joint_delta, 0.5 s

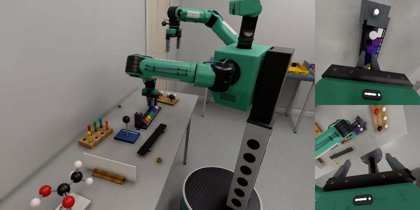R joints 123 17 -92 96 -58 95 -101, 487 7 476, 0 0 -100, 0 -100 0, 110. L joints 95 26 -119 94 93 -64 -5, 589 118 76, -1 1 -100, -95 -32 0, 16. Torso joints 672. Base. Camera -215 1117 722, 53 -72 -45, -80 -60 2

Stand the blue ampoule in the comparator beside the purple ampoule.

L500500500499501500499520 B500500500
